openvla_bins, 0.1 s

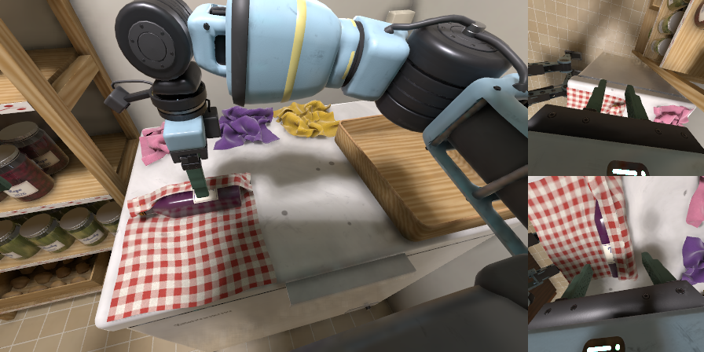R -113 -11 385, -2 67 74, -21 -72 66, 87. L -378 27 292, -1 67 74, -22 -72 66, 34. Base. Camera 387, 0 -67 -74

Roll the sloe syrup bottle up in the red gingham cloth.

128 131 132 128 128 128 195 128 128 128 128 128 128 79 128 128 128
